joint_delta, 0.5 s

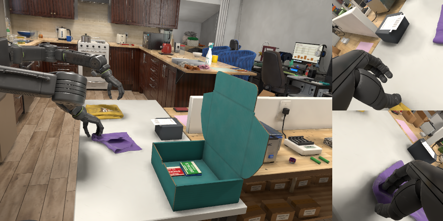R joints 86 9 -115 108 32 -69 100, 452 77 808, 9 0 -100, 94 34 8, 26, tips 12 20 105, 18 59 105, 4 59 105, -11 60 102, -24 61 92. L joints 84 66 -88 99 80 -50 11, 568 292 922, 0 0 -100, -91 42 0, 30, tips 13 -18 105, 18 -61 105, 3 -61 105, -11 -62 102, -23 -63 92. Torso joints 673. Base. Camera 432 -1029 1302, 30 90 -31, 96 -28 9

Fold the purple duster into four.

R506502505506508496497502t500499500i500501500m500501500r500500500l500500500 L500500500500500500500501t500500500i500499500m500499500r500500500l500500500 B500500500
